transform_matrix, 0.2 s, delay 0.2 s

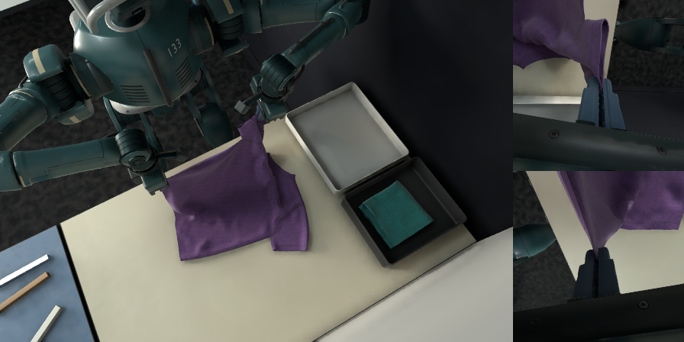R 313 -107 931, -1 4 -100, 100 -5 -2, 3. L 272 202 953, -18 -12 -98, -98 10 17, 3. Base. Camera 747 -44 1807, -36 17 -92, 47 88 -2
right matrix: 0.052 0.999 -0.014 0.313 0.998 -0.051 0.039 -0.107 0.038 -0.016 -0.999 0.931; gripper: 0.003
left matrix: -0.074 -0.980 -0.184 0.272 -0.988 0.097 -0.116 0.202 0.132 0.174 -0.976 0.953; gripper: 0.003
base: 0.000 0.000 0.000

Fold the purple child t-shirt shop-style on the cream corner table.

right matrix: 0.080 0.990 -0.113 0.292 0.996 -0.076 0.035 -0.110 0.026 -0.116 -0.993 0.905; gripper: 0.000
left matrix: -0.075 -0.969 -0.237 0.258 -0.990 0.101 -0.102 0.202 0.123 0.227 -0.966 0.933; gripper: 0.000
